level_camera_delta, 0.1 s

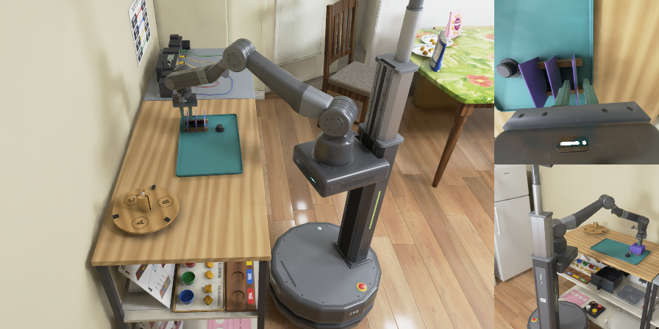R -287 1030 1628, 0 100 -1, -100 0 -9, 24. Base. Camera 1089, 0 63 78, 100 0 0

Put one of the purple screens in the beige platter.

R501504499500500500500 B500500500
